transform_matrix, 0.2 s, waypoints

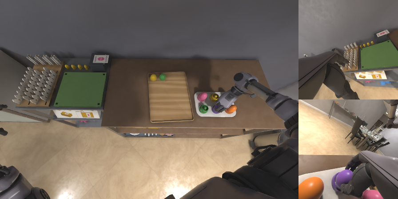R 213 -572 68, 0 0 -100, -26 97 0, 39, tips 15 19 124, 23 73 125, 5 74 125, -12 43 55, -28 41 51. L 594 425 366, 0 0 -100, -100 0 0, 96, tips 15 12 123, 26 -105 124, 5 -106 125, -16 -106 122, -40 -102 103. Camera 210 -28 851, 33 -19 -92, -49 -87 0
right matrix: -0.966 -0.258 0.001 0.213 -0.258 0.966 -0.002 -0.572 0.000 -0.002 -1.000 0.068; gripper: 0.039; thumb: 0.015 0.019 0.124; index: 0.023 0.073 0.125; middle: 0.005 0.074 0.125; ring: -0.012 0.043 0.055; little: -0.028 0.041 0.051
left matrix: 0.000 -1.000 0.000 0.594 -1.000 0.000 0.000 0.425 0.000 0.000 -1.000 0.366; gripper: 0.096; thumb: 0.015 0.012 0.123; index: 0.026 -0.105 0.124; middle: 0.005 -0.106 0.125; ring: -0.016 -0.106 0.122; little: -0.040 -0.102 0.103

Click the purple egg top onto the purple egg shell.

right matrix: -0.966 -0.258 0.001 0.213 -0.258 0.966 -0.002 -0.571 -0.001 -0.002 -1.000 0.061; gripper: 0.026; thumb: 0.015 0.021 0.124; index: 0.023 0.072 0.125; middle: 0.005 0.073 0.125
left matrix: 0.000 -1.000 0.000 0.594 -1.000 0.000 0.000 0.426 0.000 0.000 -1.000 0.366
